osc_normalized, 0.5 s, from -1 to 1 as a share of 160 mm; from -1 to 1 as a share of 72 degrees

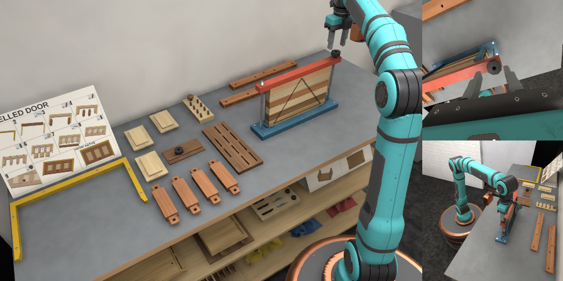R 690 -244 294, 0 0 -100, 1 -100 0, 48. Base. Camera -309 616 915, 72 -22 -66, -35 -93 -8

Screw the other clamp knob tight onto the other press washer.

[0.225, 0.674, 0.137, -0.001, 0.001, 0.382, 0.12, 0.000, 0.000, 0.000]
